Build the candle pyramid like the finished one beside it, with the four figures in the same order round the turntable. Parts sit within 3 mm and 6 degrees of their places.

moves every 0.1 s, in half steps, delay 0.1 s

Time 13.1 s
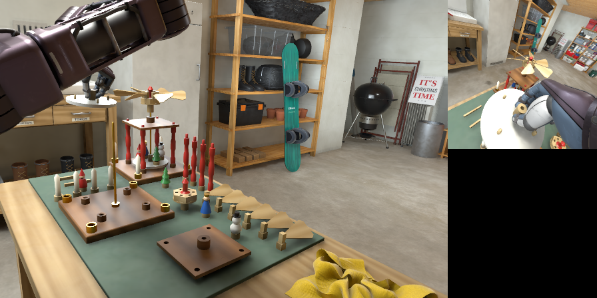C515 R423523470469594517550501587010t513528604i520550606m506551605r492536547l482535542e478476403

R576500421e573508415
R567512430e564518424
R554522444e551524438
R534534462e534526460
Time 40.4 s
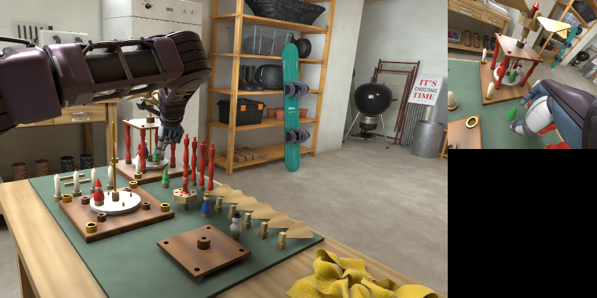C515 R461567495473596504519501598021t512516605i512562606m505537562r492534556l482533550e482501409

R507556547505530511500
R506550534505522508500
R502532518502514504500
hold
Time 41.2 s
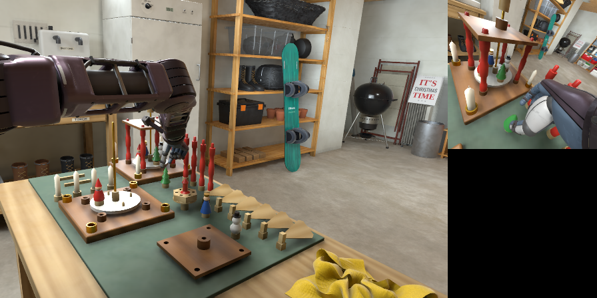C515 R463578504468594512535500594021t512516605i512562606m505537562r492534556l482533550e477511415

R496536498
R496550498502500500500
R498550500
R498542500
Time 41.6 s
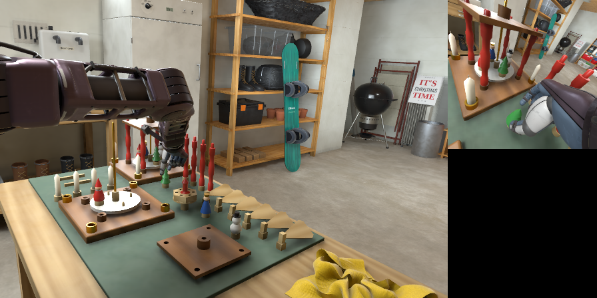C515 R463588504468594512535500594021t512516605i512562606m505537562r492534556l482533550e475517416

R498532498
R496516498
hold
hold
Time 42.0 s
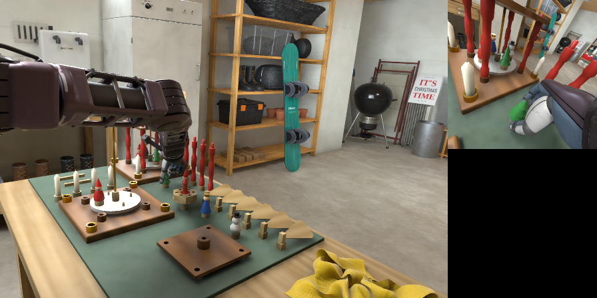C515 R462591504468594512535500594021t512516605i512562606m505537562r492534556l482533550e474520416

hold
hold
hold
R498496498
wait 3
R498500500t500507500i500493500
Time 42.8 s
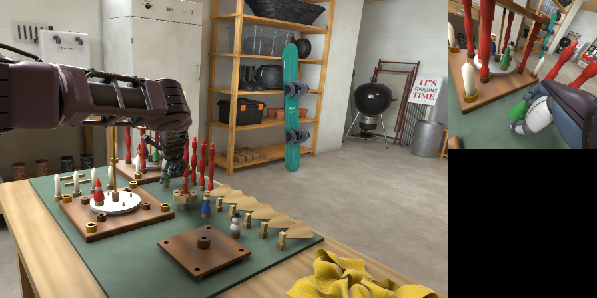C515 R462591504468594512535500594021t512516605i512562606m505537562r492534556l482533550e474520416

hold
Ri500493500
Rt501505500i501493500
Rt500500499i500497499
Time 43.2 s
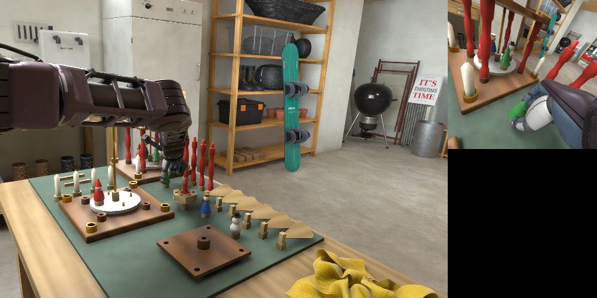C515 R462591504468594512535500594012t512522605i513555606m505537562r492534556l482533550e474520416

Rt501505499i501493498r500500499
Rt501508498i501493497m500500497r500500497l501500498
hold
hold
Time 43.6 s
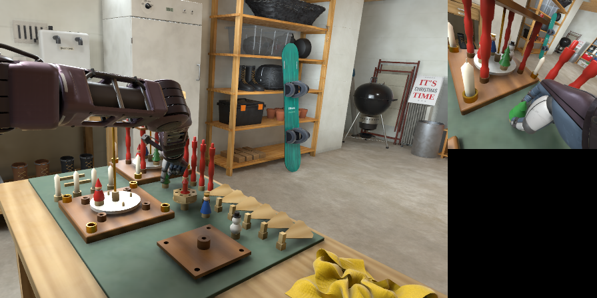C515 R462591504468594512535500594011t513522604i513553605m506537559r492534553l482533548e474520416

R494480487500496500500t500508498i500493499m500500497r500500498l500500498
R491462471500492500500i501493499r500500498
R481450442500484500500m500500497r500500498l500500498e554448460
R473450417500476500500i501493498m500500498r500500498
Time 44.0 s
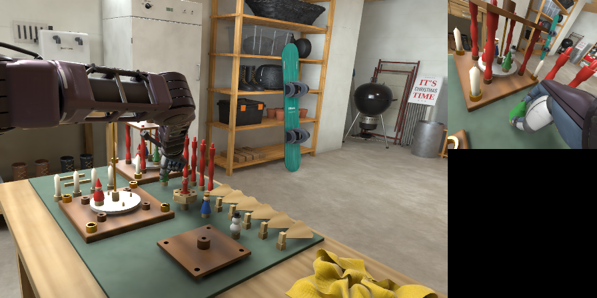C515 R461585498467594511530500595009t512524604i513553606m506537557r492533551l482533546e480514412

R467454399500470500500m500500498l500501498
R464458393500468500500
R463464389500466500500m500500499r499501499
R463466389500464502500e548482426
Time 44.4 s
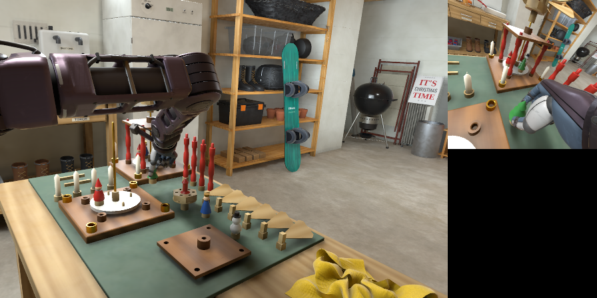C515 R454576475466594503506499600009t512523604i513552605m506537555r492534550l482534544e492506398

R463470389498466502500e542488427
R462476392498468500500e535490432
R464494397498470500500t501507498r500501499l500501499e526494443
R470512413500474500500
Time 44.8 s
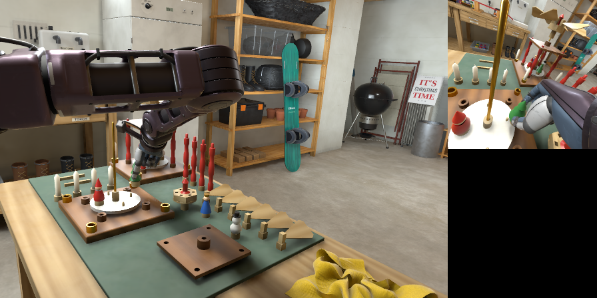C515 R447573454466594496485499599009t512523604i513552605m506537555r491535549l482534544e499504384

R479526442500482502500
R488534467498490500500
R493524489498494500500
R496512496
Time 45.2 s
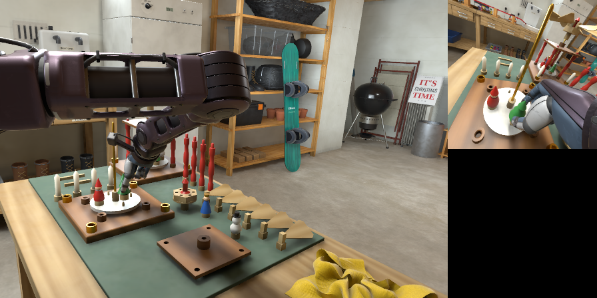C515 R445578448466594493479499598009t512523604i513552605m506537555r491535548l482535544e501507380

hold
hold
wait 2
R496502498
R496506498
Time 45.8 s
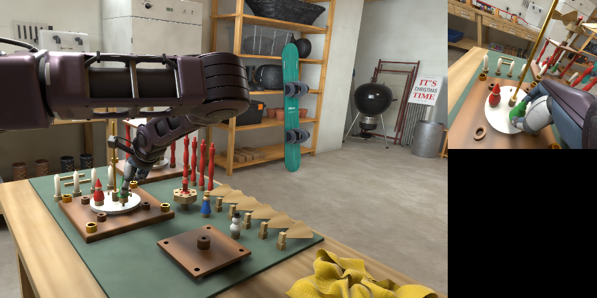C515 R445578448466594493478499598009t512523604i513552605m506537555r491535548l482535544e501507381

R496510498
R498510500
R498510498500500502500
R498510498
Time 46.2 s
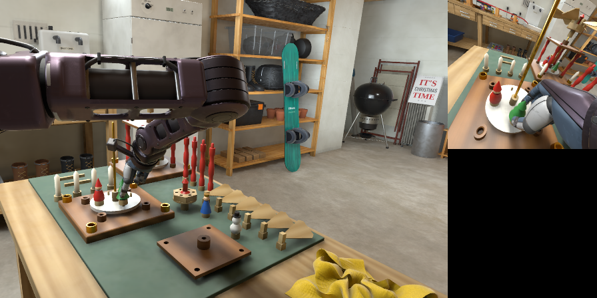C515 R445580448466594493478499598009t512523604i513552605m506537555r491535548l482535544e501508381

R498512498
R498508500
hold
R498498500
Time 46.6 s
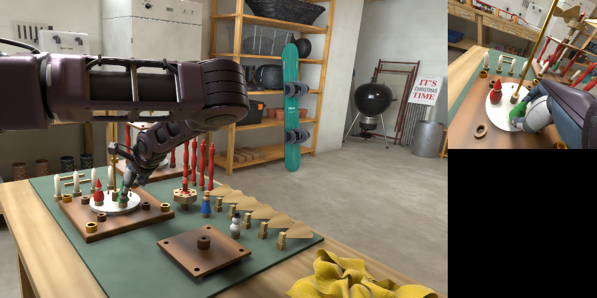C515 R445582448465593493478499598009t513523604i513552605m506537555r491535548l482535544e501509381

hold
hold
R498500498
hold
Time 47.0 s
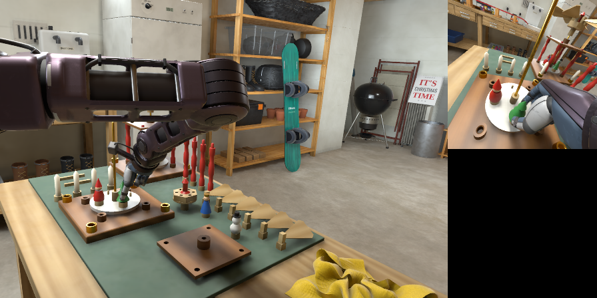C515 R445581448465593493478499598009t513523604i513552605m506537555r491535548l482535544e501509381

hold
R498502500
R498504500
R498506498
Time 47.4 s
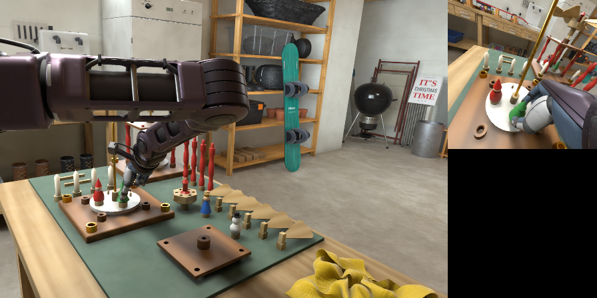C515 R445582448465593493478499598009t513523604i513552605m506537555r491535548l482535544e501509381

hold
R498498500
hold
hold
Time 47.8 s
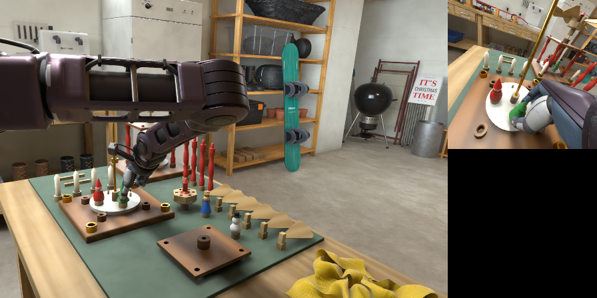C515 R445582448465593493478499598009t513523604i513552605m506537555r491535548l482535544e501509381

hold
hold
hold
Rt501505499i501496499
Rt500501500i500499500
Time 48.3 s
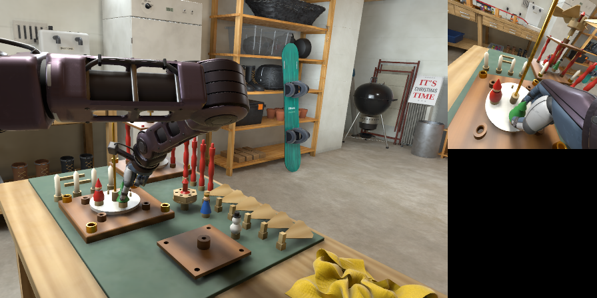C515 R445582448465593493478499598009t513523604i513552605m506537555r491535548l482535544e501509381

Rt500498500i500502500
Rt500496500i500504500
Rt500495500i500507500m500500501r500500501l500500501
Rt500495500i500507500m500499504l500500502
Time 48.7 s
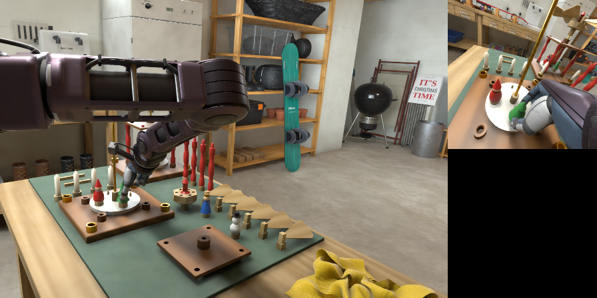C515 R445582448465593493478499598015t513519604i513556605m506537555r491535549l482535544e501509381

Rt500499500m500500505r500498503l500499503
Rm500500505r500498503l501498504
Rm500500504r500498503l501499504
Rr500500502
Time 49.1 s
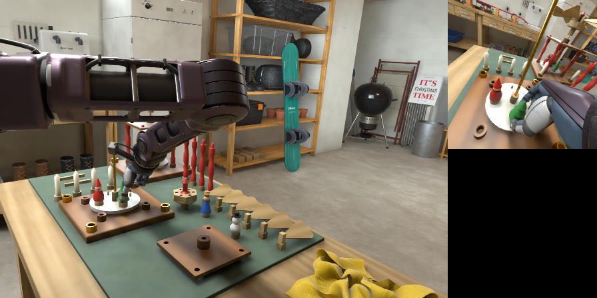C515 R445582448465593493478499598018t513518604i513561605m506537561r492533552l482533548e501509381

Rr500500502
Rl500500501
Rr500500502
hold
Rr500501501
Rt500501500i500499500
R498482498t500503500i500496500
R498458498t500500501i500499500
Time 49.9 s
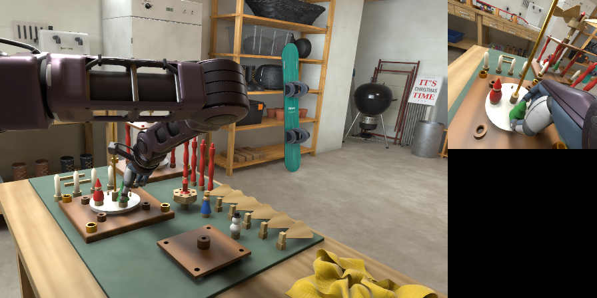C515 R445581448465593493478499598018t513519604i513560605m506537562r492534555l482533550e501508381

R512438503e507478475
R533432506500502500500t500499500e510478465
R564452511e510488463
R590482516500502498500
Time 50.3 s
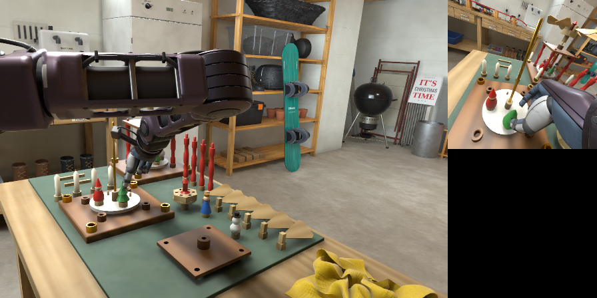C515 R449570448465593493479499598017t513519605i513560605m506537562r492534555l482533550e502504375

R609506520500504498500
R615516519500504498500
R613520520500504498500
R613520520500504498500
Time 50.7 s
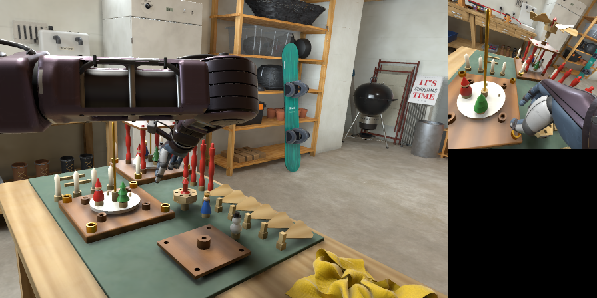C515 R475571453465594494482500598017t513519604i513560605m506537562r492534555l482533550e504510370

R603522519
R588524516500502498500
R568526512
R547526509
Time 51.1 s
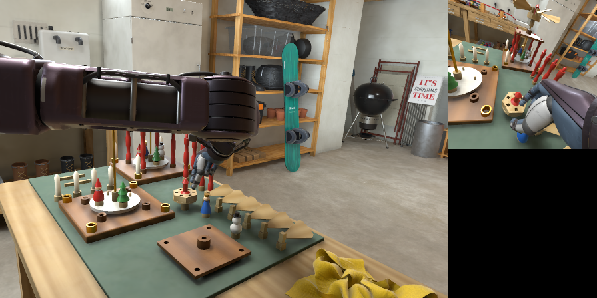C515 R493576456465594494483500599017t513519604i513560605m506537562r492534555l482533550e503516374

R525518503e496506515
R508508499500502498500e498498504
hold
hold
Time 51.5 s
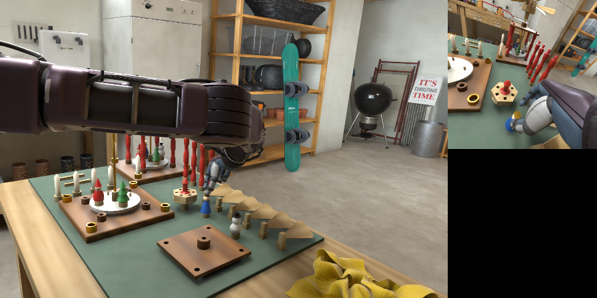C515 R497579456466594494484500599017t513519604i513560605m506537562r492534555l482533550e502516375

hold
R498518500
R496536502
R496542502
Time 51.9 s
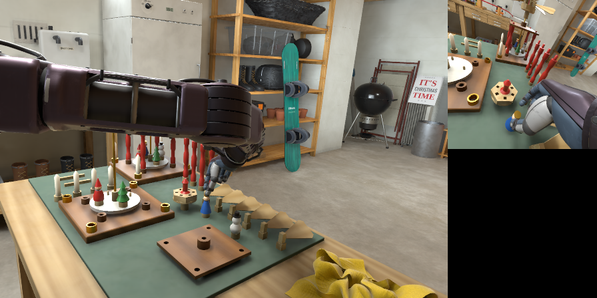C515 R497581456466594494484500599017t513519604i513560605m506537562r492534555l482533550e502518376

R498534500
R498520498
hold
hold
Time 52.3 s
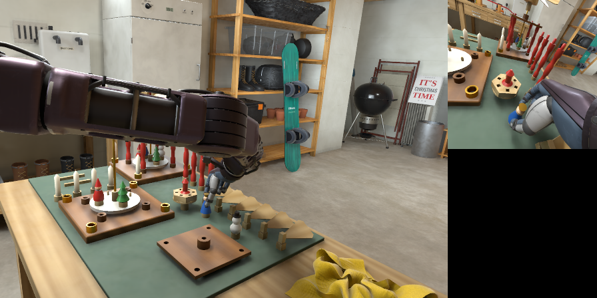C515 R497587456466594494484500599017t513519604i513560605m506537562r492534555l482533550e501521377

hold
R498498500t500505500i500496500
hold
Ri500495500
R498498500t500504500i500495500
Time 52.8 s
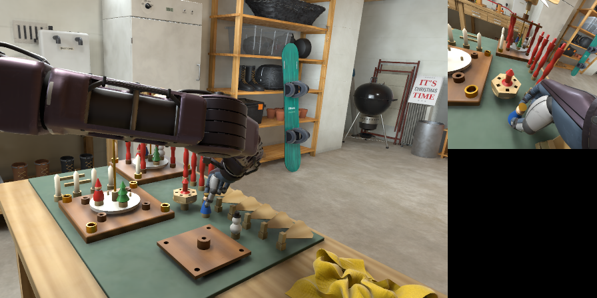C515 R497587457466594494484500599011t513523604i513556605m506537562r492534555l482533550e501521378

Rt500504500i500495500
Ri500495500
Rt500504500i500495500
Rt500504500i501495500
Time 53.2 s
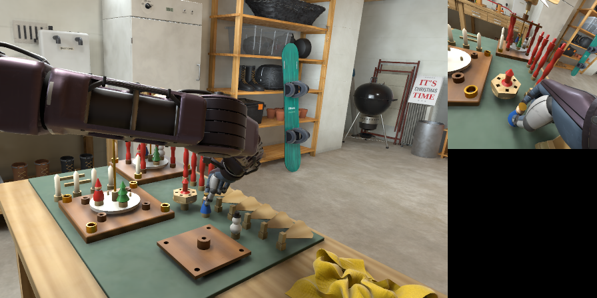C515 R497587457466594494484500599005t513526604i513551606m506537562r492534555l482533550e501521378

Rt500504499i501496499
Rt500504498i501496498m500500498r500500498l500500498
Rt500507498i500493498m500500497
Rr500500497
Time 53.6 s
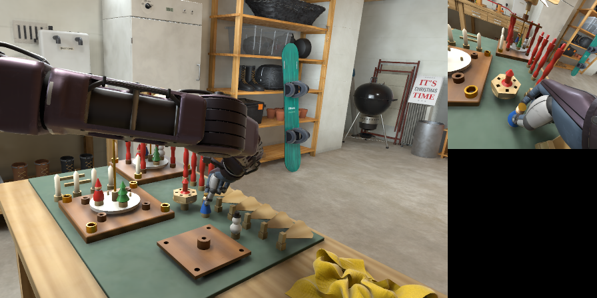C515 R497587457466594494484500599004t513527604i514550605m506537561r492534554l482533549e501521378

Rt501507499m500500497l500500498
Ri501493498r500500498
Rt501508498m500500498r500501498
Rl501501499
hold
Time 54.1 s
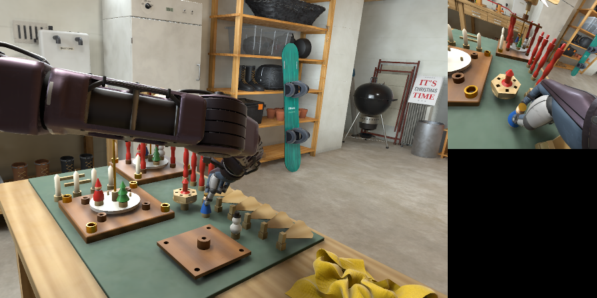C515 R497587457466594494484500599003t513527605i513549606m506537557r492535551l482534546e501521378

R498496498i501492498m500500499r500501499
R498474498500496498500l500500499
R496448500500490498500
R492416503500484500500t501508498
